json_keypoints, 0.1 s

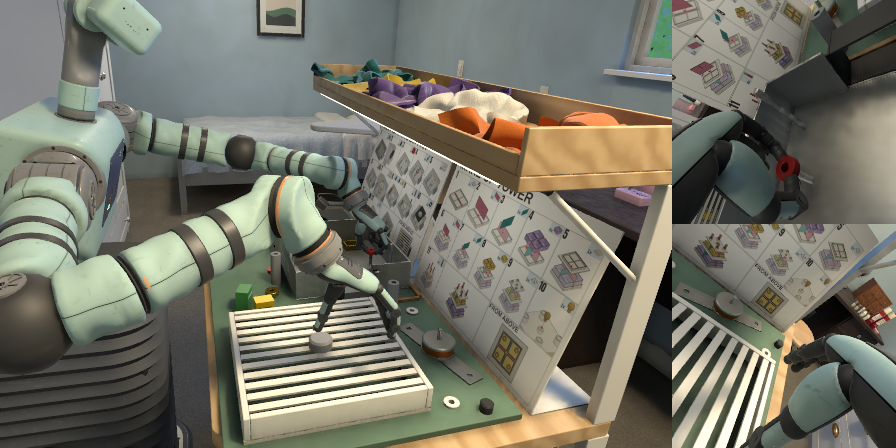R 487 -450 146, 0 0 -100, 97 -26 0, 81, tips 13 -10 103, 18 89 104, 3 90 105. L 667 -40 49, 4 -4 -100, -67 74 -5, 9, tips 14 -24 91, 15 -52 92, 5 -38 53. Base. Camera 296 -978 521, 27 89 -37, 96 -27 4
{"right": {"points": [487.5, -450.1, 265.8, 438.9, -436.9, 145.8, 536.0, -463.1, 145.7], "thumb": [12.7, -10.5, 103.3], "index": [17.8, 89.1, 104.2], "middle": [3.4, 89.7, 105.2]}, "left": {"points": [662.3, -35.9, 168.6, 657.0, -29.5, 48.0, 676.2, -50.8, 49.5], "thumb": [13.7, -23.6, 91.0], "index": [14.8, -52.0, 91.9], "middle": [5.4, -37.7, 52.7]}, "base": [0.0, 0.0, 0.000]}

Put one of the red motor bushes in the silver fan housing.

{"right": {"points": [487.5, -450.0, 265.8, 438.8, -437.0, 145.8, 535.9, -463.3, 145.7], "thumb": [12.6, -10.3, 103.3], "index": [17.8, 89.0, 104.3], "middle": [3.4, 89.6, 105.3]}, "left": {"points": [661.9, -35.8, 162.6, 659.5, -32.7, 42.3, 672.8, -47.5, 43.3], "thumb": [15.0, -30.3, 88.2], "index": [16.1, -44.4, 88.5], "middle": [5.4, -37.7, 52.6]}, "base": [0.0, 0.1, 0.000]}
